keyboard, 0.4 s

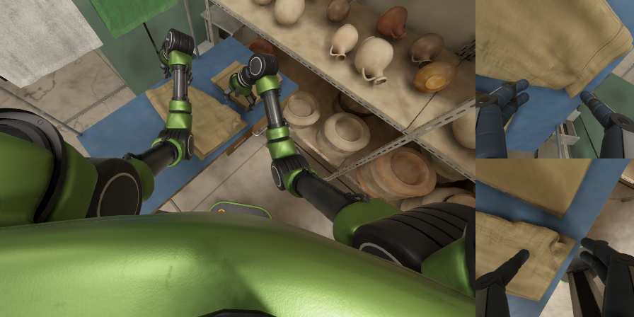R 7 640 495, -3 100 3, 95 4 -31, 79, tips 0 -49 146, 12 48 147, -12 47 147. L -274 640 641, -5 98 18, -93 -11 35, 79, tips 0 49 146, 12 -47 146, -12 -47 147. Base. Camera 1549, 0 94 35, 100 0 0

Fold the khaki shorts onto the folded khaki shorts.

R> a7 f3 w7 k1 e9 L> d19 f3 s54 k3 e11
